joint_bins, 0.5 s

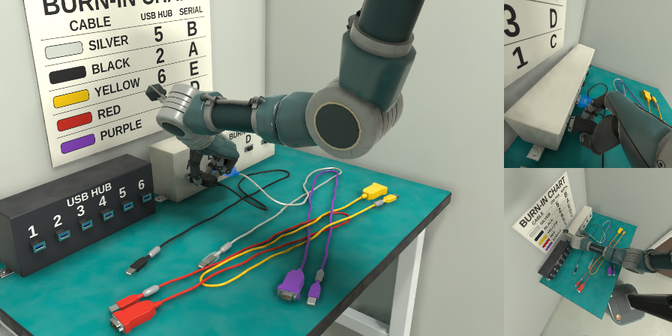R joints 5 17 38 69 -32 -73 112, 308 -620 58, 21 -26 -94, -74 -67 2, 24, tips 10 25 124, 24 64 125, 7 66 125, -10 43 56, -22 42 51. Torso joints 915. Base. Camera 260 335 486, -5 -92 -40, -100 5 0

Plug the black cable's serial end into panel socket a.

134 131 127 119 125 128 132 26 127 127 128 128 128 127 127 126 128 128 128 128 128 128 128 128 128 128 128
